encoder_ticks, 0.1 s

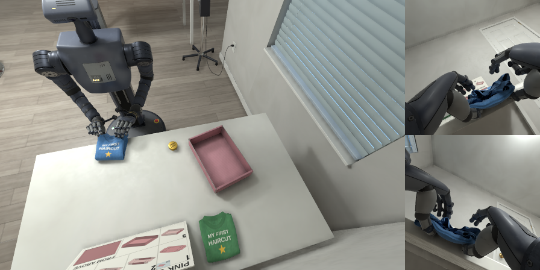R joints -28 11 -28 114 13 43 -21, 384 -60 810, 96 27 -3, 3 0 100, 55, tips 15 12 124, 23 83 126, 6 81 125, -10 40 66, -21 39 60. L joints -34 -1 -21 125 -24 15 18, 395 27 805, 87 -38 -33, -34 4 -94, 47, tips 15 -16 124, 21 -77 125, 4 -81 125, -13 -78 122, -27 -80 109. Torso joints 556. Base. Camera 1004 294 1677, -50 17 -85, 24 97 5
1726,2174,1734,3349,2201,2537,1812,55,15,12,124,23,83,126,6,81,125,-10,40,66,-21,39,60,1660,2037,1805,3469,1774,2220,2249,47,15,-16,124,21,-77,125,4,-81,125,-13,-78,122,-27,-80,109,556,0,0,2048

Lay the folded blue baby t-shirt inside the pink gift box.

1724,2173,1735,3356,2202,2532,1811,47,15,20,123,23,79,125,6,76,124,-10,40,64,-21,39,59,1658,2038,1801,3478,1772,2213,2249,39,15,-24,123,21,-71,124,4,-78,124,-13,-73,122,-27,-75,109,556,0,0,2048
